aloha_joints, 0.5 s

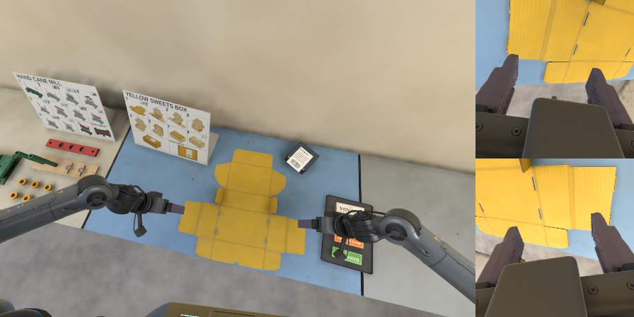R joints 2 71 -40 120 -53 -13 114, 267 -266 185, 1 42 -91, 0 -91 -42, 80. L joints 30 76 -73 120 -44 -9 118, 270 265 188, 0 -42 -91, 0 -91 42, 80. Torso joints 717. Base. Camera 215 6 944, 36 4 -93, 10 -99 0
[0.527, 1.331, -1.276, 2.101, -0.764, -0.156, 2.060, 0.85, 0.028, 1.243, -0.692, 2.096, -0.918, -0.226, 1.989, 0.85, 0.717, 0.000, 0.000, 0.000]

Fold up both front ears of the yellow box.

[0.525, 1.332, -1.276, 2.102, -0.762, -0.157, 2.060, 0.85, 0.026, 1.245, -0.692, 2.097, -0.916, -0.227, 1.988, 0.85, 0.717, -0.030, 0.007, -0.070]
